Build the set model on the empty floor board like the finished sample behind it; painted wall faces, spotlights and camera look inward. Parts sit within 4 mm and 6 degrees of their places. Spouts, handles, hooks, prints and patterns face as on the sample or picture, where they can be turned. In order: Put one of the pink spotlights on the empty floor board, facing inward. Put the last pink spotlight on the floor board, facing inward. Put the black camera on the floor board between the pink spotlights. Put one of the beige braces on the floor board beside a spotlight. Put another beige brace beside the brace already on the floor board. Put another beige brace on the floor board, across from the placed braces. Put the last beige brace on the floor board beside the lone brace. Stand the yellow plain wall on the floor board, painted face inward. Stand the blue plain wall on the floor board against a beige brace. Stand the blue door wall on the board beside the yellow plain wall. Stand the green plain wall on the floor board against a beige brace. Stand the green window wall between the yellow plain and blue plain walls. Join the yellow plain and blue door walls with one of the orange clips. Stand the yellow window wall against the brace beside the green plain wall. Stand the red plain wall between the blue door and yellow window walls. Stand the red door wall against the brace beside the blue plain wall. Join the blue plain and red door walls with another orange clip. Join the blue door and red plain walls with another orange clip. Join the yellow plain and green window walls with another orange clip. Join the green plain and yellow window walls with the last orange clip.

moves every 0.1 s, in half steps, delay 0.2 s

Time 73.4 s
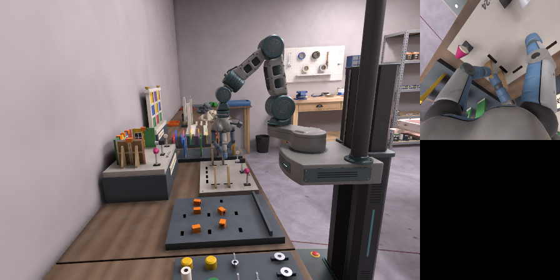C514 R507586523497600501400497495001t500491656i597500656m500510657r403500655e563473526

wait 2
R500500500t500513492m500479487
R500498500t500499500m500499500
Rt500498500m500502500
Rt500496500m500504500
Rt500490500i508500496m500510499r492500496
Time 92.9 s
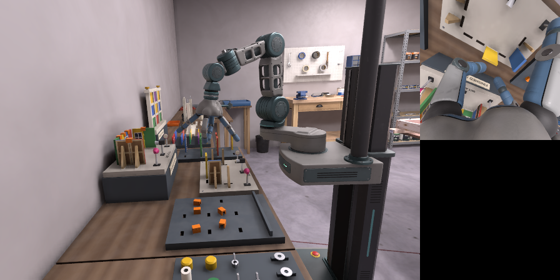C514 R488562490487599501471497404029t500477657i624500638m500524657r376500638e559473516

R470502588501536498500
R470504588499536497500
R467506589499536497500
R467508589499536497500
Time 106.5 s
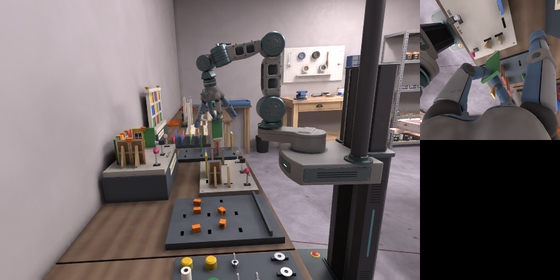C514 R503549524514599506469499595001t500491656i603500653m500511657r402500656e563472513

R514556478498534499500i495500502e500500486
R507582490498524499500
R501592498498512499500
R498588499
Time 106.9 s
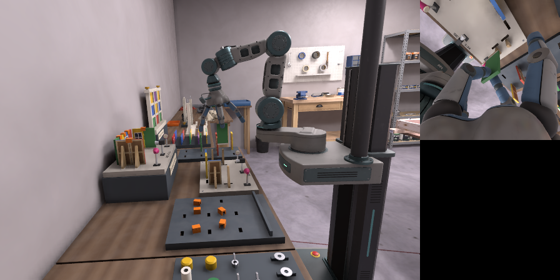C514 R507560519516599502494499600001t500491656i598500655m500511657r402500656e564472509

R500568500
R502544501
R500520500501500503500
R500506500
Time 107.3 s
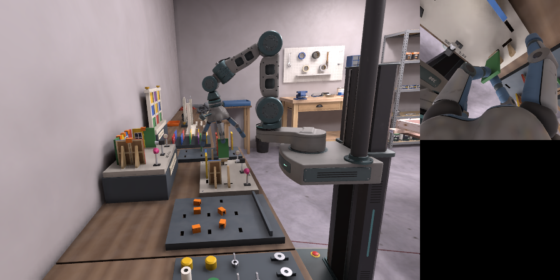C514 R507575519517599501496500600001t500491656i597500656m500511657r402500656e557472510

hold
hold
R499500502
R498504506503500499500
R499506509
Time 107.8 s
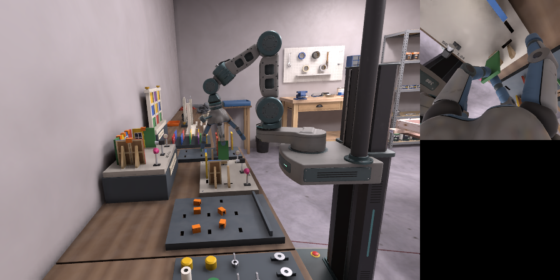C514 R507575519516599501496499600001t500491656i597500656m500511657r402500656e557472510

R499508504
R500510500502500501500
R500512500
R500512500
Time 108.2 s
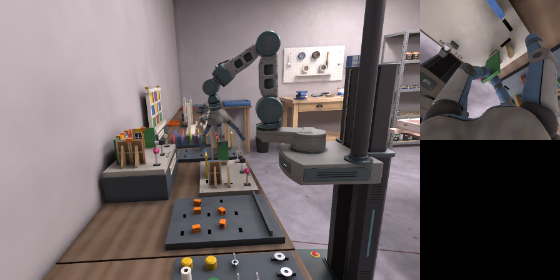C514 R507577520516599503496498600001t500491656i597500656m500511657r402500656e555472510

R500512500
R500512500
R500512500t500525483m500461467
R500514500
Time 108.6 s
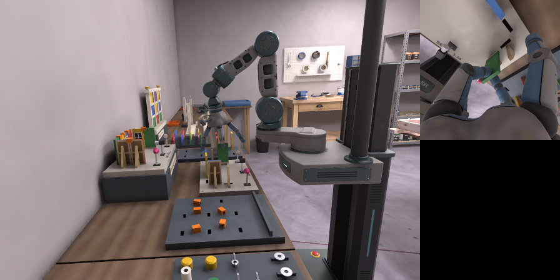C514 R507579520516599503496498600001t500491656i597500656m500511657r402500656e554472510

R500514500
R500514500
R500516500
R497500501t500526482m500462469
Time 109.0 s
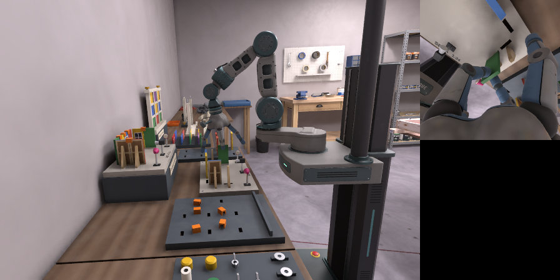C514 R507581520516599503496497600001t500491656i597500656m500510657r402500656e553472510

R500500500
R500502500
hold
hold
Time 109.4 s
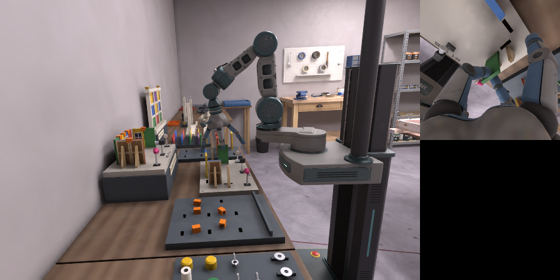C514 R507581520516599503496497600001t500491656i597500656m500511657r402500656e553472510

hold
R500500500t500521486m500468476
Rt500508495m500487492
R500498500t500499500m500501500
Rt500497500m500503500
Rt500495500m500504500
R500496500t500488500i512500494m500511499r488500493
R500484500t500488501i515500492m500511500r485500491
